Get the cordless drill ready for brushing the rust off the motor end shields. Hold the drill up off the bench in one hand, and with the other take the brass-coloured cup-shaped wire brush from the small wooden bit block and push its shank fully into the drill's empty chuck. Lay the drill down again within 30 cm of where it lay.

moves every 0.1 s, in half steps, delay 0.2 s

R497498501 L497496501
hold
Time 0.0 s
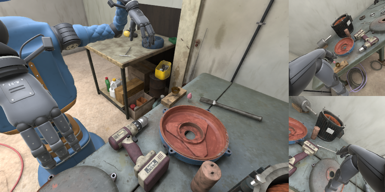C540 R454563294500600500571500430096t517487622i529606624m506607625r482607621e364521278 L495555421500600500429500570096t517513622i529394623m506393625r482393621e454558490

Lr501511502
Lr504542495
Lr505563468
Lr504551450
Lr501523457
hold
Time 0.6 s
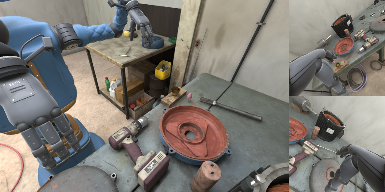C540 R454563294500600500571500430096t517487622i529606624m506607625r482607621e364521278 L495554421500600500429500570096t517513622i529394623m506393625r487450603e454558490

Lr500501493
Lr500499495
R497498501504508498500t500506502i499494501m500494500r501494500 L499500497500498500500t500494502i499506501m500506500
R499500502510520492500t500511502i499489501m500488500r501488500 L505502496500494500500t500489502i499511501m500512500
R501504506519534488500t500512501i499488501m500488500r501488500 L513506494500488500500t500488501i499511501m500512500
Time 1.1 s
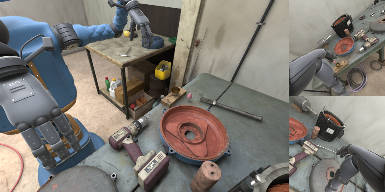C540 R454563294500600500571500429096t517487622i529606624m506607625r482607621e365521278 L495555421500600500429500570096t517513622i529394624m506393625r487460568e454558490

R505508508527548484500t500512500i499488500m500488500r501489500 L520510491500484500500t500495500i500505500m500505500
R506510509533558481500t500510500i500495500m500490500r501490500 L526514488501480498500t500497500i500504500m500505500
R507510511536566480500t500504500i500496500m500495500r500495500 L533516485501474498500i500501500m500501500
R509514515539570479500t500502500i500499500m500501500r500497500 L536516484498472499500t500489501i500504501m500506500r500500498
R512516519539572479500t500508500i500495500m500499500 L536518484498472499500t500499500i500502500m500502500r500500499
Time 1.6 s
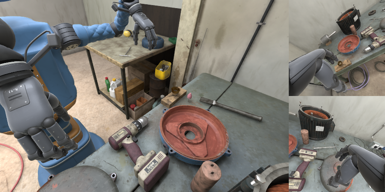C540 R457566297519596520536512408067t517505624i527589625m506588625r484588621e366524278 L501558419500600500419499559077t517501624i528407625m506407625r487460567e455557489

R513518520540572480500t500501500i500498500m500498500 L536518484501474498500t500496500i500503500m500503500
R516520524540572480500t500507500i500496500m500496500r500499500 L536518484501474498500t500486500i499508500m500508500r500500498
R517522525541572483500t500498500i500500499m500498500 L536518484500472500500t500499500i500500499m500501500r500500501
R518520528541572483500i500501500 L536518487500472500500t500505499i500497499m500497500
R518522528541572483500i500501500 L535518486499472497500
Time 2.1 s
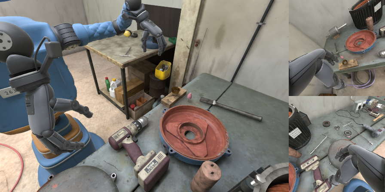C540 R463571303554579529477547415058t517511624i527585625m506586625r484587621e371531280 L512564414500600500406499535059t517489625i527414625m506414625r487460565e459554485

R519522530543570484500 L536518484499474497500i500498500
R519520530543570487500 L536516484500474500500
R520520529543572487500 L536516484500472500500
R522520530542572489500e521520523 L536518484501472498500
R520520532544572490500e517496522 L536518484501474498500
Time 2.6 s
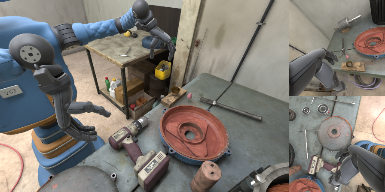C540 R470577310578561511444577470061t517508624i527586625m506586625r484586621e378539284 L523570410499600500400499510071t517497623i528409624m506409625r487460567e465549480

R522520530544572490500e515492521 L536518484498474499500e523474467
R523520528543570491500e517512522 L535516486498472499500
R522524525545570492500e518526521 L535514486501472498500
R521526523545570492500 L536522484501474498500
R522526518546570493500 L537528483501474498500e521470454
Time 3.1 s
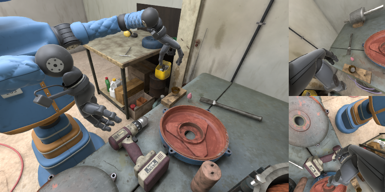C540 R477583317580556479456580541061t517508624i527586625m506586625r484586621e382541290 L534576406500600500401499483072t517497623i528409624m506409625r487460567e471543471

R521528520546570493500 L533540485500474500500e523474451
R519530514545570495500 L529552487498476499500e519480455
R519532512546570498500 L521566492500482500500e516492463
R518534504548570499500 L512564496501490498500e512494470
R516530501546570498500 L502556497499496497500e507496481
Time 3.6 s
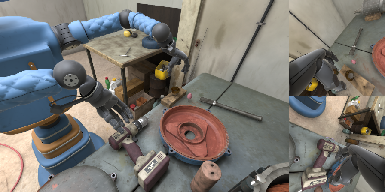C540 R484593321560567456505552585061t517508624i527586625m506586625r484586621e386549294 L544588402499600500408499460072t517497623i528409624m506409625r487460567e477537459

R511532497548570499500 L498542499e506496483
R509526496548570499500 L497528498500500500500
R509524494544562501500 L497514501
R507520493537552502500 L497504501
R503518495529542502500
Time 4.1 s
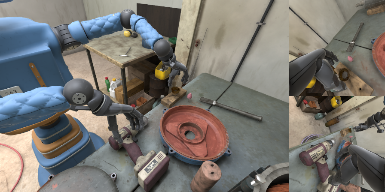C540 R488602321531586460562513577061t517508624i527586625m506586625r484586621e387557296 L545602401500600500410500457072t517497623i528409624m506409625r487460567e478536455

R500516496521530501500
R499512494512518500500
R498508496
R497504498
R497500501500500500500
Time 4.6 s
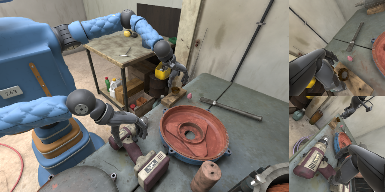C540 R489608320519594472583500556061t517508624i527586625m506586625r484586621e387561296 L546602401500600500410500457072t517497623i528409624m506409625r487460567e479536455

hold
hold
R496496500
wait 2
R493494500 L494492501
R491492499
hold
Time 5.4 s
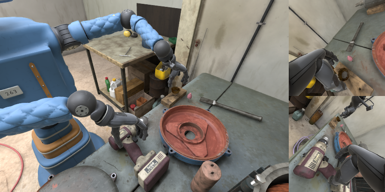C540 R489609320519594472583500556061t517508624i527586625m506586625r484586621e387562297 L546602401500600500410500457072t517497623i528409624m506409625r487460567e479536455

L496496500
hold
Lt500498500i500502500m500501500
R498508499 L497508501t500497500
R503524495 L497526501t500488500i500506500m500505499r500500499
R506538490 L499540502t500497500i500503500m500503500r500500501
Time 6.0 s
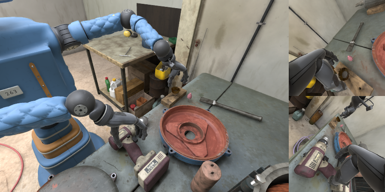C540 R488608319519594472583500556061t517508624i527586625m506586625r484586621e386561296 L545602401500600500410500457071t517497623i528410624m506409625r487460567e478536455

R508546486501500498500 L499542502i500501500m500502500r500500501e507498481
R507550485 L497536501498500499500e507490478
R505546489 L497526501m500501500e507496481
R504538490 L497516501e505498484
R503526492 L497504501e506502487
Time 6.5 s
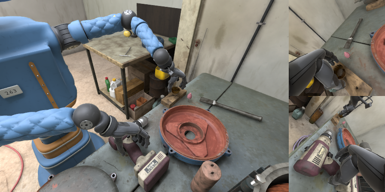C540 R491619317519594472583500556061t517508624i527586625m506586625r484586621e387567300 L546612401500600500410500457063t517492623i527414624m506413624r487460567e480536452

R499514494
hold
hold
hold
Rt500503500i500496500m500496500r500496500 Lt500495500i500505500m500504500
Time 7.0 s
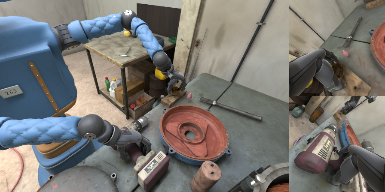C540 R492626315520594472583500556061t517508624i527585625m506586625r484586621e389570304 L546615402500600500410500457063t517493623i527413624m506413624r487460567e480536451

Rt500504500i499495500m500495500r500495500 Lt500494500i499506500m500505500
Ri500495500m500495500r500495500 Lm500505500
Rt500503500i500495500m500495500r500495500 Lt500495500i500505500m500505500
Rt500503500i500495500m500495500r500495500 Lt500496500i500505500m500505500
Rt500503500i500495500m500495500r500495500 Lt500496500i500505500m500505500
Rt500504500i500495500m500495500r500495500 Lt500496500i500505500m500505500
